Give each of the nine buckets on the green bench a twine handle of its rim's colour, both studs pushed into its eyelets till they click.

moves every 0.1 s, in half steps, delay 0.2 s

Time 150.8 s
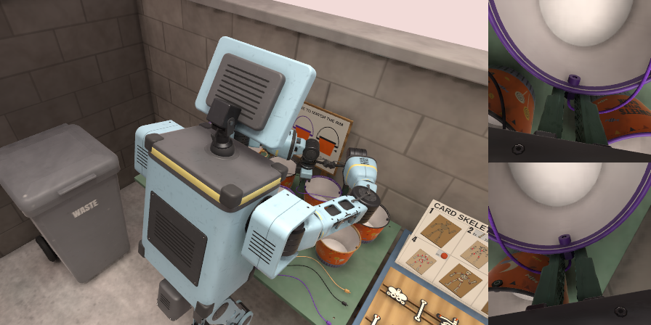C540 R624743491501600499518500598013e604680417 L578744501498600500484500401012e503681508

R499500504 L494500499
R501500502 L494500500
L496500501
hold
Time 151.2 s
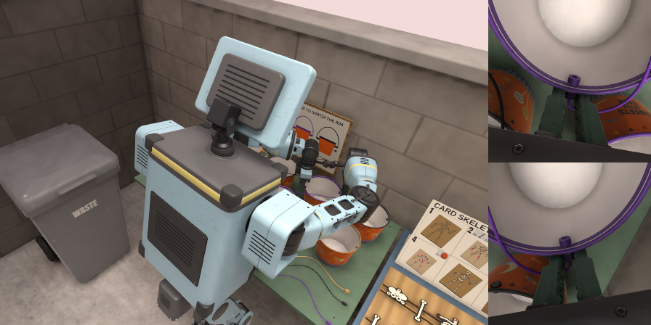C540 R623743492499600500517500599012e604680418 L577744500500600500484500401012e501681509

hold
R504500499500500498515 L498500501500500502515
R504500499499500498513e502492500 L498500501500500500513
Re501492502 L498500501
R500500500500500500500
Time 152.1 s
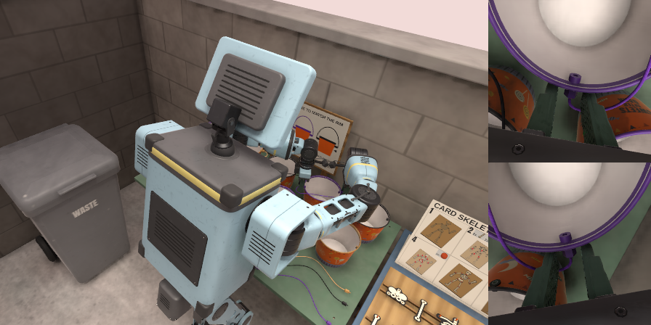C540 R624742491500600500516500599025e604678418 L577743500500600500484500401025e500681510

R500456500500514500500 L498458500500492500500
R500454498500532500500 L500454500500478500500
R501456496500550500500 L499456498500464500500
R500464484500564500500 L498464491500454500500e499480504
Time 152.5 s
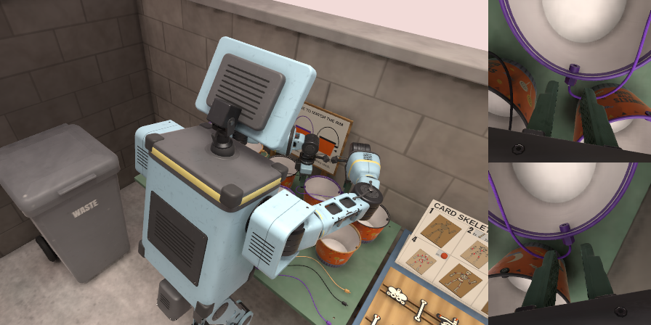C540 R624734491500600500524500597025e605675417 L577735501500600500489500401025e500677512

R500474469502572500500 L495474486500450500500
R500482457502574500500e527494449 L492482482500448502500
R500492449500574500500e527498443 L491490477500448502500
R500494442500574500500e526502438 L492492475502448500500
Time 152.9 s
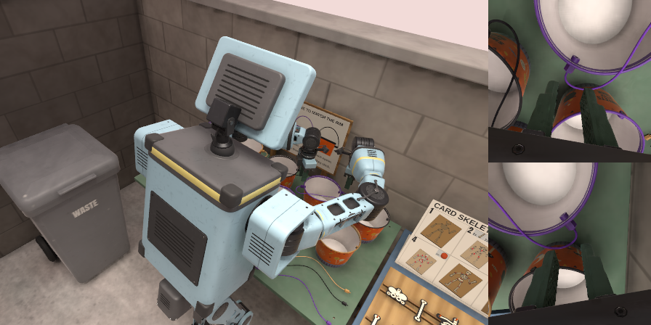C540 R624726487499600501567500574025e610673410 L576728499500600500524500403025e500674513

R499494440500574500500e522504435 L492494475502448500500
R497498437500574500500e520504435 L490498473500448500500
R499500438500574500500 L490498473500448500500
R499500438502574500500 L490498475500446500500
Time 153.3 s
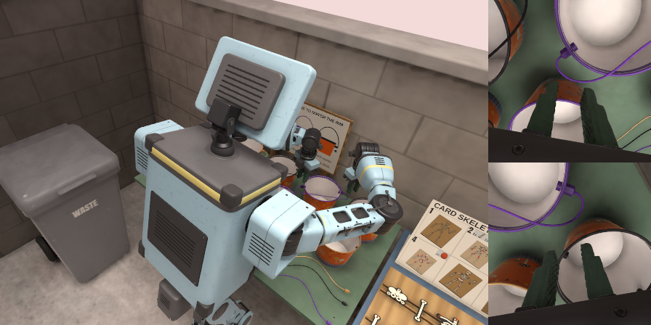C540 R625725476500600500594500534025e614673399 L574726494500600501555501417025e500675513

R499498438502574500500 L490500473500446500500
R499502440500574500500 L490502475500448502500
R500502442500574500500 L492502475500448502500e501504496
R500504442500574500500 L493502478500448500500
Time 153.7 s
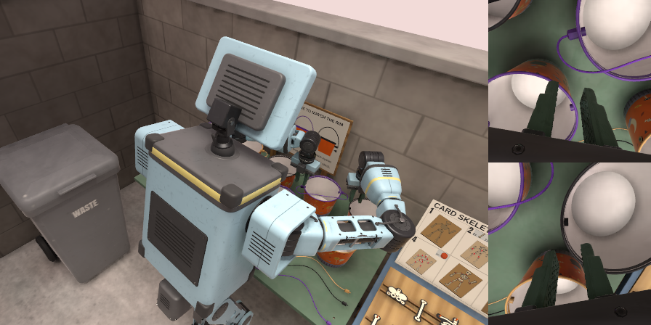C540 R624725461500600501596500473025e617675382 L572726487500600500586500449025e499678512

R500504444502574500500 L493502478500448500500
R500506444501576502500e500496444 L493506480500448500500
R501504447500574502500 L493506480500448500500
R501506447500574500500 L493506480500448500500
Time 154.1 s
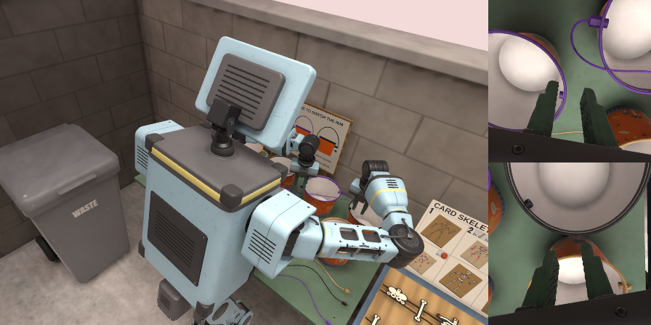C540 R624726450501600501572500431025e617675373 L570726483500600500598500481025e500679512

R499508448500574500500 L492506482500448500500
R499508448500574500500 L493508480500448500500
R499506448500574500500 L493508480500448500500
R500508451502574500500 L493508480500448500500e504510493
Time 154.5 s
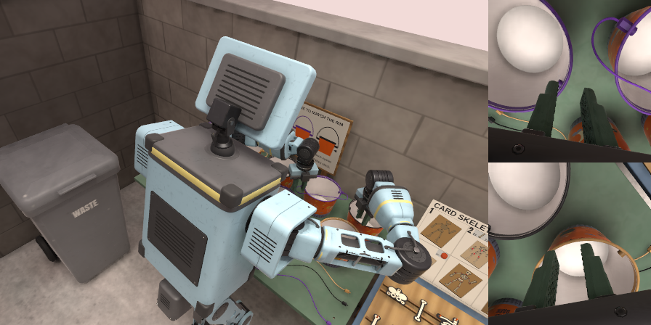C540 R624727437500600500518500402025e616674359 L569728478500600500597500525025e499683511

R500508452502572500500 L493508480500448502500e502508492
R500510459500566500500 L493508478500452502500
R500510465500560500500 L493508478500458500500
R500508475500548500500 L493510480500468500500e501530488
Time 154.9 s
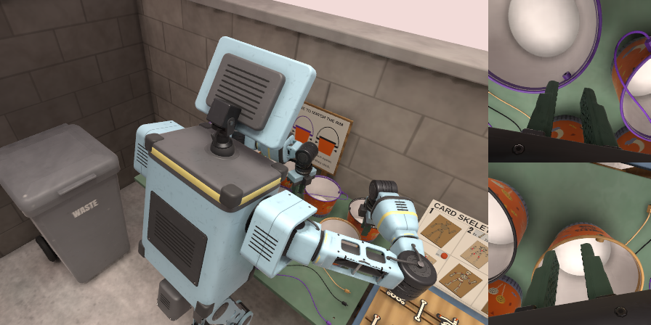C540 R624729426500600500464500407025e614673349 L567730473500600500580500560025e500686509

R500504484500534500500 L495506486502476500500e500564467
R500504494500518500500 L498504493500488500500e498560467
R500500498 L498502500500496500500
L500500502
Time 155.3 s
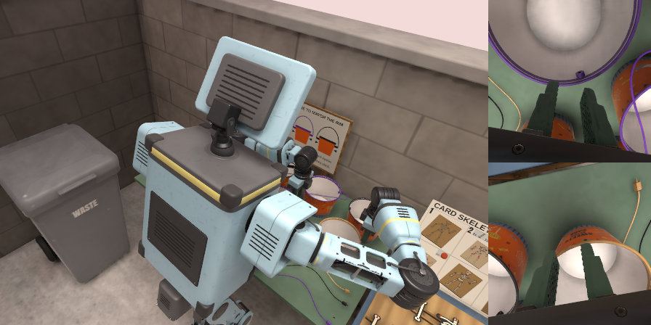C540 R624730421500600500436500423025e613673345 L566731469500600500565501576025e500696504

hold
B499500500
B493499500
B483498500
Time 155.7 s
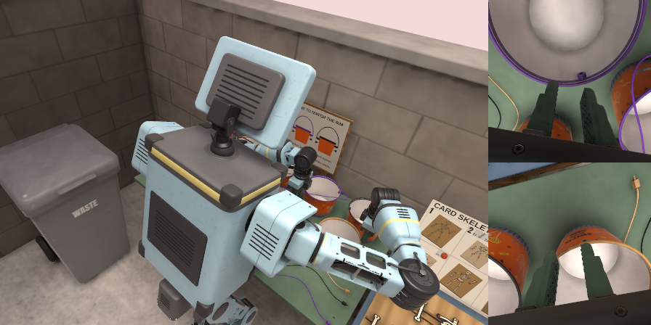C540 R624730421500600500435500424025e612673345 L566731470500600500564500577025e499696503

B471496500
B459494500
B449492500
B443492501
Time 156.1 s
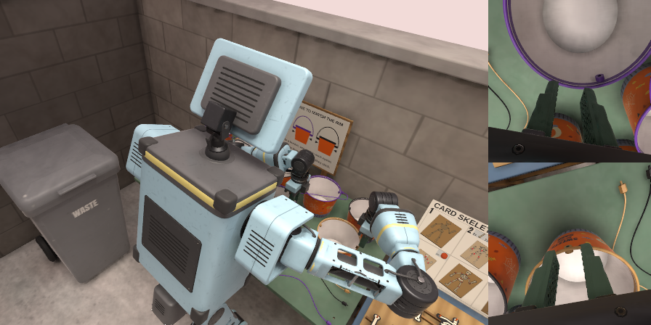C540 R618730412500600500436500424025e606673335 L560732460500600500564501577025e493696494

B439491501
B437491500
B437491500
B440491500
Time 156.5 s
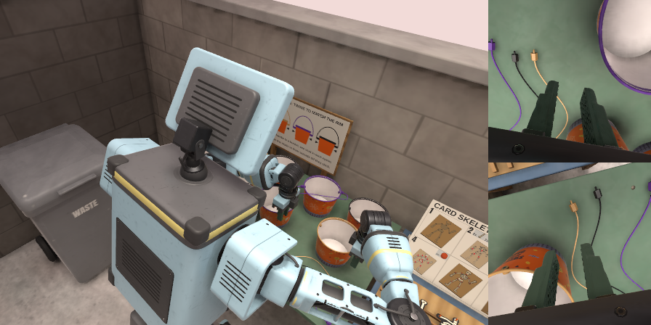C540 R606730392500600500436500423025e596673319 L547731441500600500564500577025e483696477

B446492501
B454493501
B463495500
B474496500
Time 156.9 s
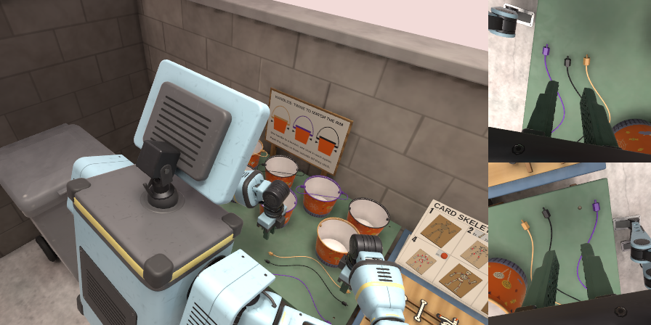C540 R592730370500600500436500423025e582673297 L533731419500600500564500577025e468696455

B487498500
hold
hold
hold
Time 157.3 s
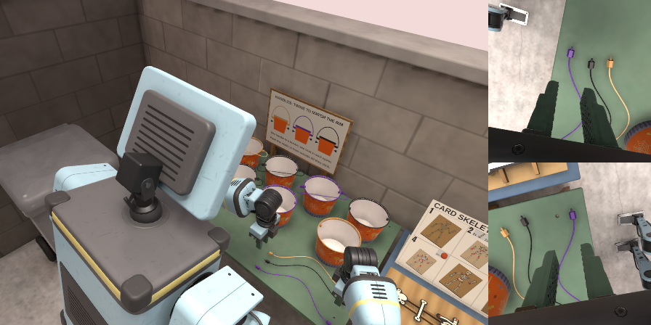C540 R586730362500600500436501423025e575673287 L528731410500600500564500577025e462696445

hold
L499498496
hold
hold
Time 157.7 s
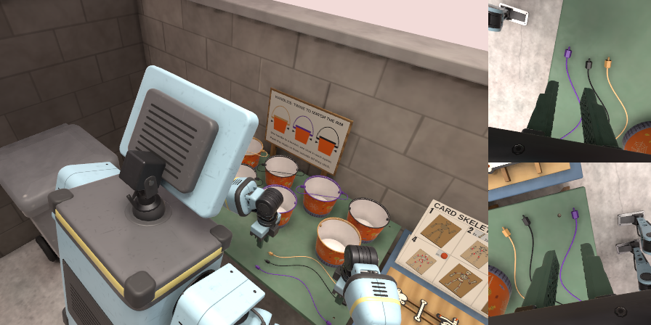C540 R587730363500600500436500423025e576673287 L528731411500600500564500577025e462696445

hold
hold
hold
R498522500 L500522498
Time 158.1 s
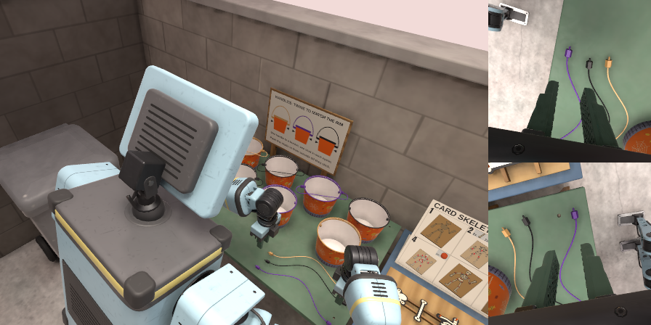C540 R587730363500600500436500423025e575673287 L529731411500600500564500577025e462696445

R495548497 L500548498
R493570496 L501570496500498500500
R493580496500502500500 L503580497
R491588496 L501586496
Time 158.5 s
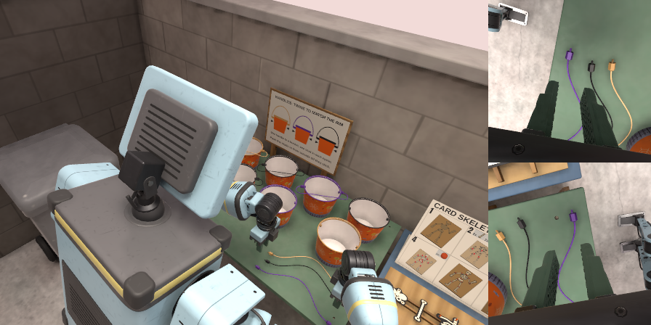C540 R586739362500600500436500423025e575675287 L529740411500600500564500577025e461700444

R493588496 L501586496e488530489
R495582497 L501582496e488526489
R497574497 L500574498500498500500e491524485
R498562500 L500562498
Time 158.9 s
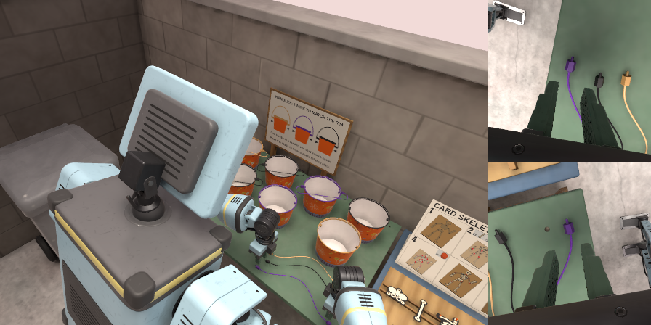C540 R584756362500600500435500424025e575680288 L529757410500600500564500577025e459706441

R498552500 L500552500
R500540500 L500540500
R500528500 L500528500
R500514500 L500514500
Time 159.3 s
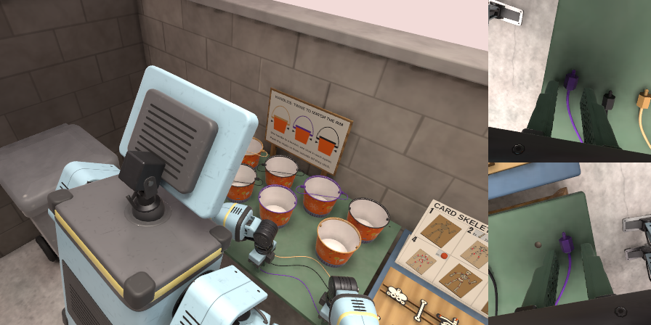C540 R584769362500600500435500424025e574685290 L529770410499600500563500578025e457710438

L500504500
hold
hold
R500502498500498500500 L498502500500498500500
R502502499500498500475 L496502501500496500475
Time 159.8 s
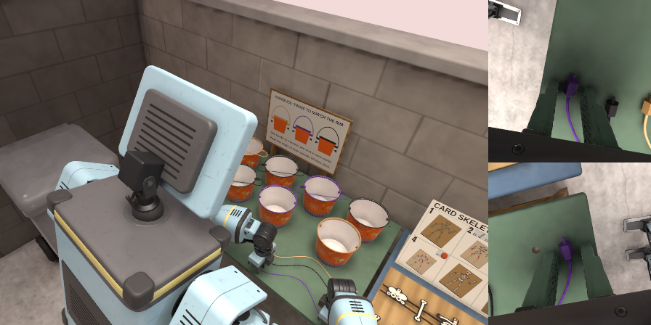C540 R584771362500600500435500424025e574687291 L529772410500600500563500578025e457712437

R502502499500498500500
hold
hold
R502498499 L498498500
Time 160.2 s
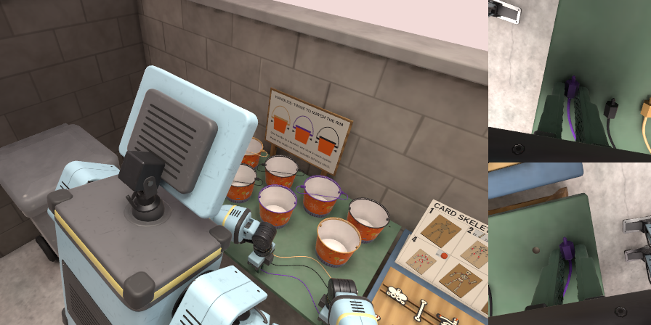C540 R584771362500600500436500423013e574687291 L528772410500600501562499579013e456712437

R502486499 L498486500
R502470500 L500470500
R500450502500498500500 L500450500
R498434501500494500500e505468489 L500434498500504500500e510472517
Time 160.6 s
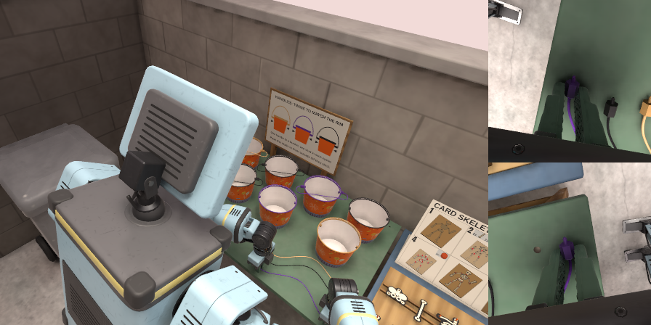C540 R585768361500600500436500423012e574685290 L528769410500600500562500579013e456711438

R498416501500484500500 L502416499500514500500e516460520
R498402501500470500500 L502402499500526500500e517454521
R497392503500456502500 L503392497500538502500
R495388505498446501500 L503388497500546502500
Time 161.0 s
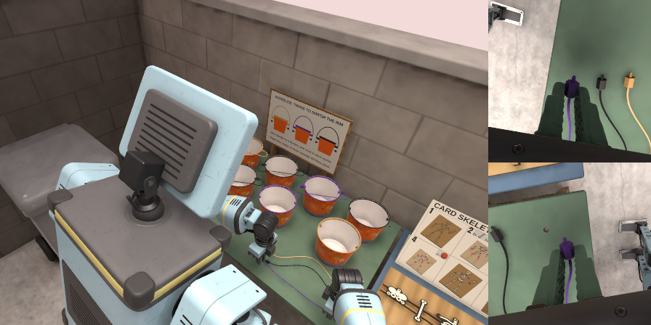C540 R584753362501600501443501418012e575680288 L529754410500600500567499574013e458706441

R494390509498438501500 L502390499500552500500e524434518
R494394515498432501500 L501394502500556500500e520412528
R493408527498430501500 L499408512500558502500e512398536
R490424541500428500500 L496424524500560502500e501398537
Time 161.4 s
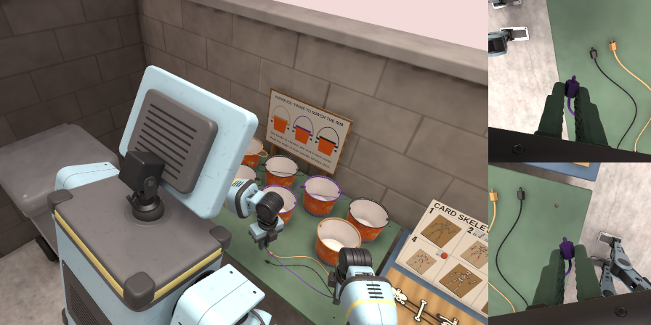C540 R583726363500600500489500401012e576672287 L529727409501600501591499541013e464689447

R487444552498428501500 L494444533498560501500e489424534
R488454563498428500500 L494454542498560500500e482436532
R486470573500426500500 L492470549498560500500e476454531
R484480579500428500500 L489480553498560500500
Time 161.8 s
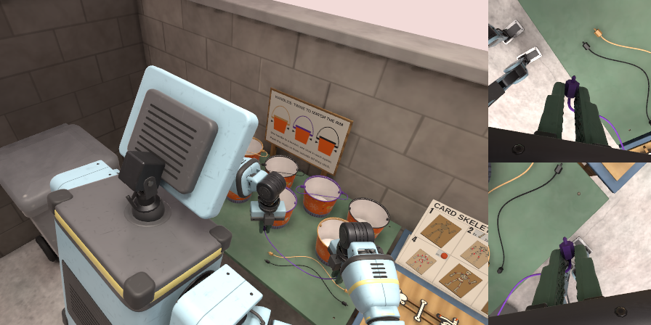C540 R581713372500600500536500407012e578670294 L528715415500600500600500502013e463674453

R483488582500428500500 L488488557500560500500
R485494585500426500500 L487494561500560500500
R484496587500426500500 L486496563500562500500
R483498586498428500500 L487498561500562500500
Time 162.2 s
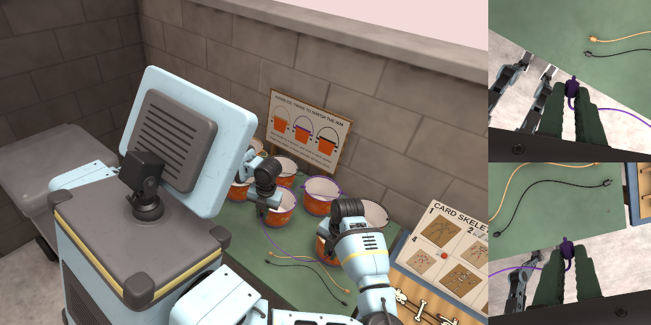C540 R577709392499600500584501445012e581671317 L526710428500600500588500453013e456667461

R483498582500428500500e490490582 L490498557500560500500
R484500581500426500500 L490500555500560500500
R484500579500426498500 L491500551500560500500e477492517
R483502576500426498500 L491502551500562500500e480492516
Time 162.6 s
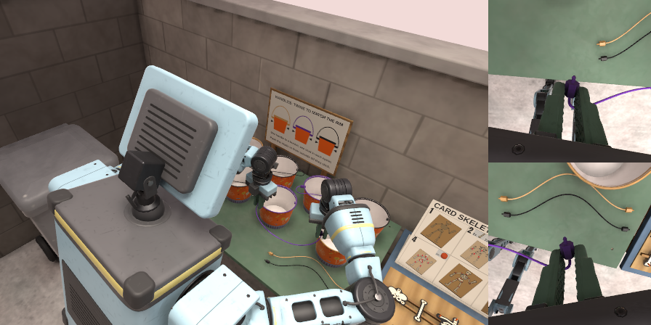C540 R574709408499600500599501490012e579670331 L523710440500600500563500422013e452667464

R483502574500428500500 L492502549500562500500e480494514
R482502574500428500500 L493504546500560498500
R482504572500426500500 L493504544500560498500
R484502570500428500500 L493504544500560500500
